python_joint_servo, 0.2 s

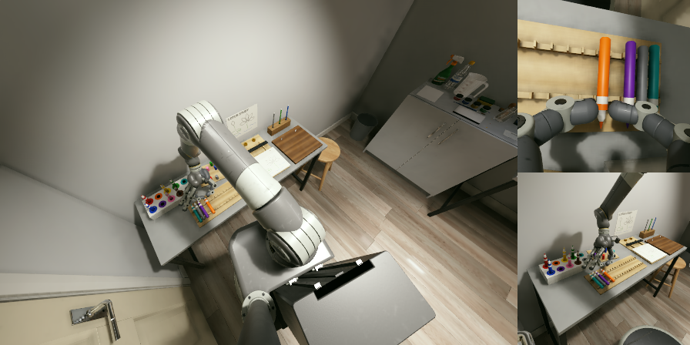R joints -21 64 2 85 -4 70 -117, 480 243 815, -50 7 -86, -25 94 23, 9, tips 0 -18 158, 30 125 157, 0 15 160, -30 125 157. Torso joints 849. Base. Camera 3 129 1703, 48 -21 -85, -40 -92 0
arm.servo_j([-0.358, 1.116, 0.028, 1.481, -0.063, 1.214, -2.041])
arm.gripper.move(0.009)
arm.move_thumb(0.000, -0.018, 0.158)
arm.move_index(0.030, 0.125, 0.157)
arm.move_middle(0.000, 0.015, 0.160)
arm.move_ring(-0.030, 0.125, 0.157)
torso.move(0.849)
base.move(0.000, 0.000, 0.000)

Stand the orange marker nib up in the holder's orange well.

arm.servo_j([-0.361, 1.156, 0.029, 1.426, -0.072, 1.232, -2.041])
arm.gripper.move(0.010)
